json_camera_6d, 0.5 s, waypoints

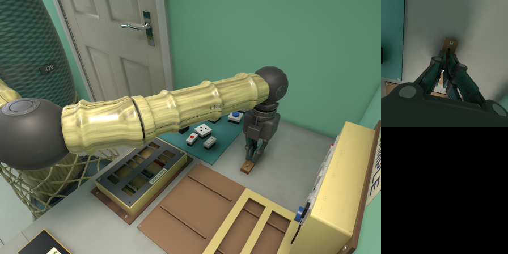R 193 78 692, 4 77 64, 80 36 -48, 8. Camera 1321, -4 -77 -64
{"arm": {"position": [0.193, 0.078, 0.692], "rotation": [0.595, -0.530, 0.604, 0.803, 0.356, -0.478], "gripper": 0.008}}

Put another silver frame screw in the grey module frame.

{"arm": {"position": [0.188, 0.051, 0.667], "rotation": [0.589, -0.532, 0.608, 0.808, 0.352, -0.473], "gripper": 0.000}}
